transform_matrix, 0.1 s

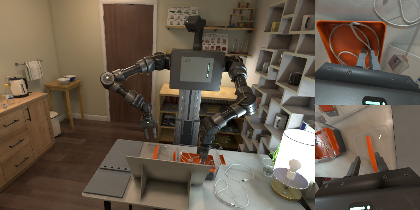R 300 -280 173, 26 24 -93, -6 -96 -27, 44. L 443 59 87, 0 0 -100, 97 -25 0, 13. Base. Camera 1417 -173 838, -93 -6 -36, -8 100 3
right matrix: 0.962 -0.063 0.265 0.300 -0.129 -0.962 0.241 -0.280 0.240 -0.266 -0.934 0.173; gripper: 0.044
left matrix: 0.251 0.968 0.002 0.443 0.968 -0.251 0.001 0.059 0.002 0.001 -1.000 0.087; gripper: 0.013
base: 0.000 0.000 0.000

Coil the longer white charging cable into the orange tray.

left matrix: 0.251 0.968 0.002 0.443 0.968 -0.251 0.001 0.058 0.002 0.001 -1.000 0.089
